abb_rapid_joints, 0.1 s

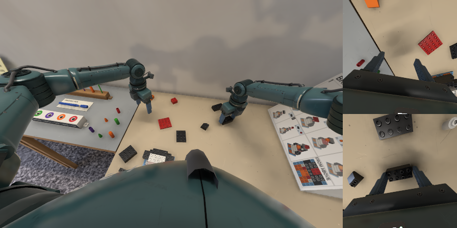R joints 82 25 -114 59 98 -63 2, 571 -209 21, 1 0 -100, 52 -85 0, 68. L joints 76 40 -90 82 81 -80 8, 522 228 89, -1 0 -100, -57 -82 1, 81. Torso joints 398. Base. Head 10 50. Camera 105 13 561, 63 11 -76, 17 -99 0
T_ROB_R: MoveAbsJ [81.6,24.6,-113.6,58.6,97.6,-62.7,2.4], vmax, fine, tool0;
T_ROB_R: g_MoveTo 67.8;
T_ROB_L: MoveAbsJ [76.5,39.9,-90.2,81.5,81.4,-80.1,7.5], vmax, fine, tool0;
T_ROB_L: g_MoveTo 80.9;
Set_torso [397.6];
Set_base [0.0,0.0,0.0];
Set_head [9.9,49.9];

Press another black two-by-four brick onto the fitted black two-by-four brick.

T_ROB_R: g_MoveTo 26.1;
Set_base [-0.1,0.0,0.0];
